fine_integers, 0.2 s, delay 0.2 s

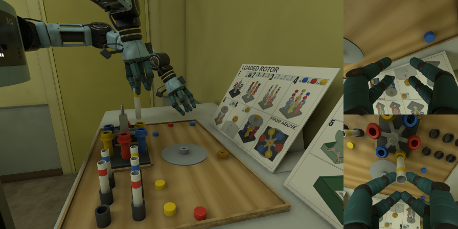R 479 -52 217, 14 3 -99, -26 96 -1, 11, tips 19 -13 130, 19 15 131, -19 6 128, -19 -6 128. L 662 86 104, 44 -33 -84, 59 81 -1, 29, tips 19 22 131, 19 -23 131, -19 -22 131, -19 22 131. Base. Camera 449 -638 301, 19 94 -28, 98 -21 -3
47875,-5212,21672,-4016,29744,187,1107,1858,-1264,13049,1857,1463,13074,-1857,599,12805,-1857,-598,12805,66192,8606,10394,7992,24525,-2497,2901,1867,2231,13108,1857,-2289,13133,-1857,-2206,13089,-1857,2185,13095,0,0,0

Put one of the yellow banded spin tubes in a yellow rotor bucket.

47857,-5167,21517,-4012,29719,244,0,1858,-304,12653,1857,-223,12375,-1857,-79,12467,-1857,80,12467,70576,13715,5958,7822,23388,-2817,2889,1863,2226,13112,1857,-2275,13164,-1857,-2196,13053,-1857,2183,13082,-2,-3,1
